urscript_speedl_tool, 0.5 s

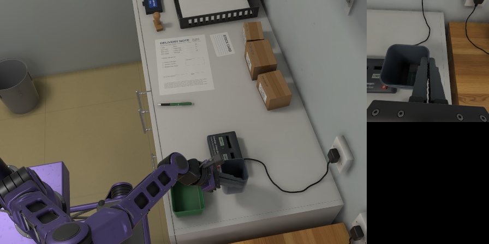R 106 1154 552, 75 65 12, 12 4 -99, 2. Camera 1284, -4 83 56, 100 5 0

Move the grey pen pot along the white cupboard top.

speedl(in_tool([-0.019, -0.222, -0.052, 0.00, 0.00, 0.00]), a=5)
rq_move(255)
